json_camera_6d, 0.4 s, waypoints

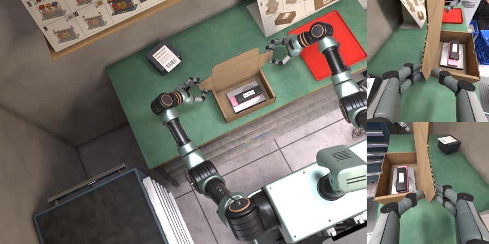R 363 -275 1703, -68 29 67, -24 -95 18, 19, tips 0 -19 145, 12 18 147, -12 18 146. L 77 -145 1702, 67 -33 67, 58 79 -18, 19, tips 0 19 145, 12 -18 147, -12 -18 147. Base. Camera 2571, -13 -28 -95
{"right": {"position": [0.363, -0.275, 1.703], "rotation": [-0.689, 0.038, -0.723, -0.239, -0.955, 0.177], "gripper": 0.019, "thumb": [0.000, -0.019, 0.145], "index": [0.012, 0.018, 0.147], "middle": [-0.012, 0.018, 0.146]}, "left": {"position": [0.077, -0.145, 1.702], "rotation": [0.469, -0.509, -0.722, 0.579, 0.794, -0.185], "gripper": 0.019, "thumb": [0.000, 0.019, 0.145], "index": [0.012, -0.018, 0.147], "middle": [-0.012, -0.018, 0.147]}, "base": [0.000, 0.000, 0.000]}

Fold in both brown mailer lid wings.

{"right": {"position": [0.361, -0.274, 1.703], "rotation": [-0.689, 0.039, -0.723, -0.239, -0.955, 0.176], "gripper": 0.009, "thumb": [0.000, -0.013, 0.145], "index": [0.012, 0.011, 0.147], "middle": [-0.012, 0.013, 0.146]}, "left": {"position": [0.078, -0.145, 1.703], "rotation": [0.468, -0.509, -0.722, 0.578, 0.794, -0.185], "gripper": 0.007, "thumb": [0.000, 0.012, 0.145], "index": [0.012, -0.011, 0.147], "middle": [-0.012, -0.011, 0.147]}, "base": [0.000, 0.000, 0.000]}
